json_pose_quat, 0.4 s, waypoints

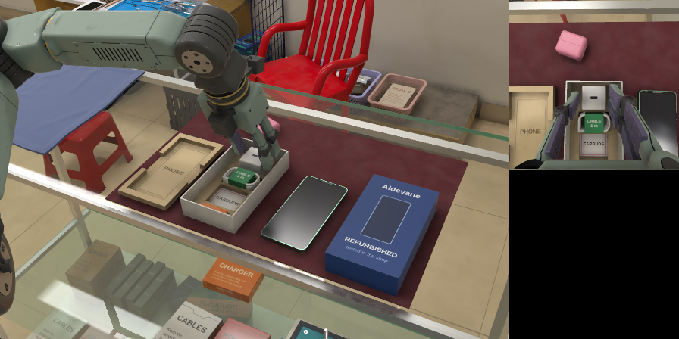R 660 -154 955, 36 -1 -93, -2 -100 0, 47. Camera 29 -542 1498, 67 41 -62, 48 -87 -6
{"arm": {"position": [0.660, -0.154, 0.955], "rotation": [0.004, 0.983, -0.009, 0.183], "gripper": 0.047}}

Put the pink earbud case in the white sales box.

{"arm": {"position": [0.702, -0.136, 0.996], "rotation": [0.015, 0.980, -0.097, 0.172]}}
